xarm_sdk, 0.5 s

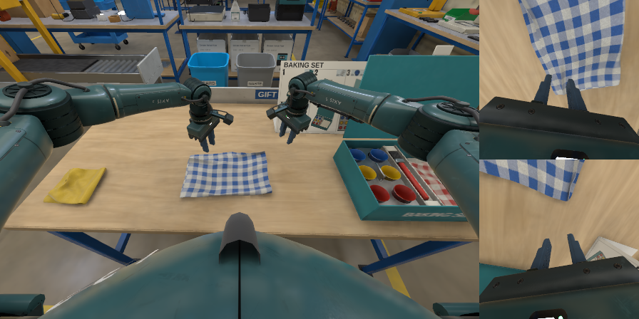R 610 -174 105, 9 1 -100, 84 53 8, 33. L 570 111 101, 5 -2 -100, -89 46 -5, 30. Base. Head 0 49. Camera 108 0 551, 66 0 -75, 0 -100 0
right.set_servo_cartesian([609.8, -174.0, 104.9, 175.1, 2.3, 122.3])
right.set_gripper_position(253)
left.set_servo_cartesian([569.9, 110.6, 101.2, -177.1, 0.1, -117.3])
left.set_gripper_position(231)
base.move(0.0, 0.0, 0.0)
head.move(0.0, 48.8)

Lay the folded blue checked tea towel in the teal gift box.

right.set_servo_cartesian([609.6, -174.1, 106.2, 176.3, 3.7, 142.8])
right.set_gripper_position(276)
left.set_servo_cartesian([551.6, 107.8, 103.1, -178.4, 0.1, -137.7])
left.set_gripper_position(262)
head.move(0.2, 48.8)
